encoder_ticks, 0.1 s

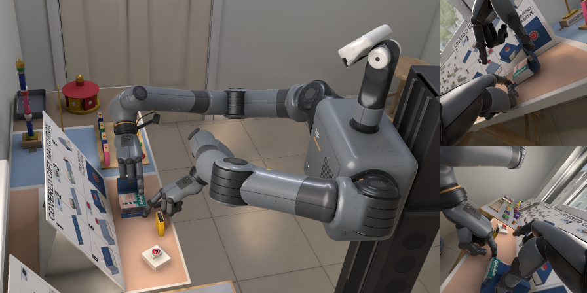R joints 44 48 -25 85 112 -84 -60, 580 -148 839, -8 32 -94, -5 95 32, 72, tips 17 -13 122, 29 105 124, 6 44 75, -13 40 67. L joints 95 5 -95 77 -128 95 -57, 495 -125 744, 21 11 -97, -86 -45 -23, 0, tips 35 -77 95, 30 -110 120, 6 -40 65, -13 -38 59. Torso joints 514. Base. Camera 531 977 1781, -12 -80 -58, -99 9 8
2546,2595,1762,3012,3322,1092,1363,72,17,-13,122,29,105,124,6,44,75,-13,40,67,3126,2105,970,2927,594,3128,1404,0,35,-77,95,30,-110,120,6,-40,65,-13,-38,59,514,0,0,2048

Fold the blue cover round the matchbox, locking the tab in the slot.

2537,2594,1776,2996,3337,1086,1345,71,17,-12,122,29,105,124,6,44,76,-13,41,66,3125,2104,970,2926,595,3127,1402,0,36,-77,95,30,-107,121,6,-40,64,-13,-37,59,514,0,0,2048
